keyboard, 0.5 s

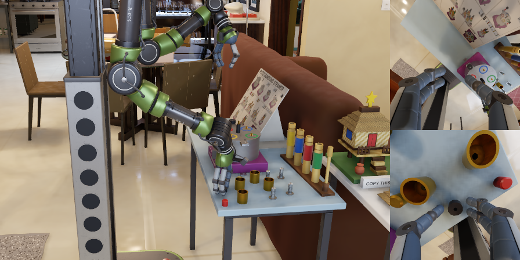R 110 722 1408, -1 100 -4, -41 -4 -91, 41, tips 0 -29 145, 12 29 147, -12 29 147. L 134 380 1858, 0 100 0, 76 0 -65, 36, tips 0 27 145, 12 -26 147, -12 -26 147. Base. Camera 1501, 0 34 94, 100 -1 0

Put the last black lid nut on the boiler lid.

R> e1 x13 thumb 0 7 0 index 0 -7 0 middle 0 -7 0
